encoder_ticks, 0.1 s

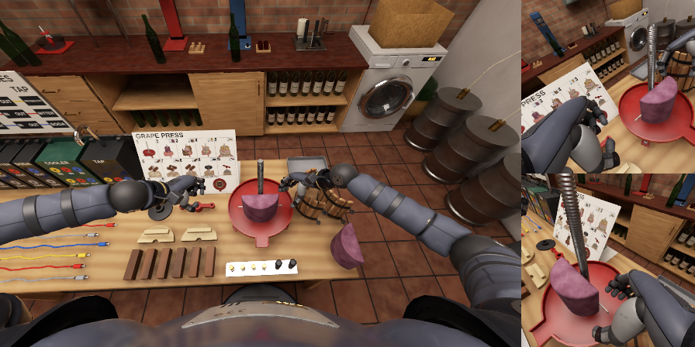R joints 30 42 -55 98 66 -46 21, 465 -97 197, -31 40 -86, 89 45 -11, 61, tips 15 9 124, 21 85 126, 4 84 125, -12 85 122, -27 87 109. L joints 56 71 -91 126 32 -35 70, 414 190 267, -7 -30 -95, -97 24 0, 14, tips 17 -26 107, 17 -67 108, 6 -44 74, -10 -40 66, -21 -39 60. Torso joints 871. Base. Head 0 55. Camera 122 0 831, 57 0 -82, 0 -100 0
2384,2529,1426,3160,2803,1519,2283,61,15,9,124,21,85,126,4,84,125,-12,85,122,-27,87,109,2684,2859,1010,3487,2417,1645,2847,14,17,-26,107,17,-67,108,6,-44,74,-10,-40,66,-21,-39,60,871,0,0,2048,2048,2674

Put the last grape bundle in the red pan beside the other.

2400,2567,1425,3137,2946,1496,2089,61,15,9,124,21,85,126,4,84,125,-12,85,122,-27,88,109,2684,2859,1010,3488,2417,1644,2847,14,17,-26,107,17,-67,108,6,-44,74,-10,-40,67,-21,-39,60,871,0,0,2048,2048,2674
